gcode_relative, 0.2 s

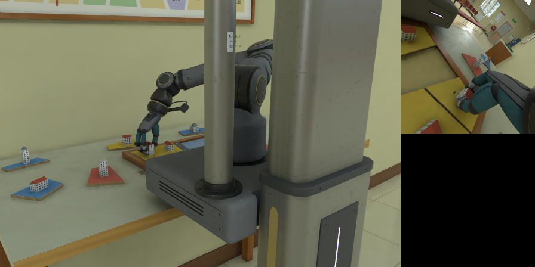R 403 50 36, 0 0 -100, -22 98 0, 17, tips 13 24 105, 18 53 105, 4 53 106. Base. Camera -530 552 378, 77 -58 -27, -60 -80 0

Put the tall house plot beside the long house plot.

G91 G1 X0.0 Y0.0 Z0.0 A0.0 B0.0 C0.0 S2.1
